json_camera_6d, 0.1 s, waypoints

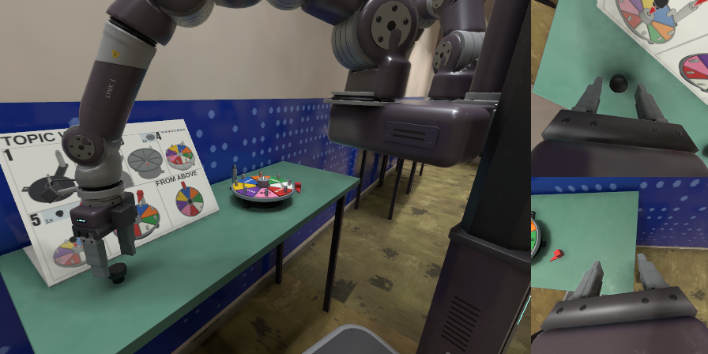R 339 -181 1099, -58 64 50, 43 -28 86, 62. L -286 156 486, -3 95 32, 21 -31 93, 58. Base. Camera 361, 3 -95 -32
{"right": {"position": [0.339, -0.181, 1.099], "rotation": [-0.692, -0.713, 0.112, 0.430, -0.282, 0.858], "gripper": 0.062}, "left": {"position": [-0.286, 0.156, 0.486], "rotation": [-0.978, -0.095, 0.185, 0.206, -0.307, 0.929], "gripper": 0.058}, "base": [0.000, 0.000, 0.000]}

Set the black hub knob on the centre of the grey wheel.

{"right": {"position": [0.339, -0.182, 1.098], "rotation": [-0.694, -0.712, 0.105, 0.423, -0.286, 0.860], "gripper": 0.062}, "left": {"position": [-0.286, 0.171, 0.490], "rotation": [-0.976, -0.096, 0.195, 0.215, -0.313, 0.925], "gripper": 0.058}, "base": [0.000, 0.000, 0.000]}
